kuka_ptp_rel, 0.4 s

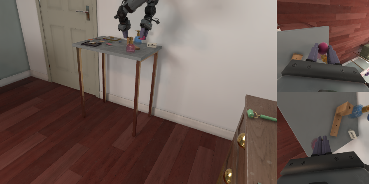R joints 59 22 -117 115 -27 -51 -156, 266 40 926, 25 39 -89, 73 52 44, 6. L joints 71 8 -109 75 -58 11 -81, 380 -43 932, -32 -26 -91, -78 -47 41, 32. Torso joints 600. Base. Camera -155 -1472 1245, 31 83 -46, 95 -32 6

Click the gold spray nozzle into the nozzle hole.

R: PTP_REL {A1 -0.10, A2 -0.33, A3 0.09, A4 -0.37, A5 0.08, A6 0.09, A7 -0.03}
R: GRIP(0.5)
L: PTP_REL {A1 -0.42, A2 -16.65, A3 -11.75, A4 -22.49, A5 -9.74, A6 23.93, A7 -5.26}
L: GRIP(22.4)
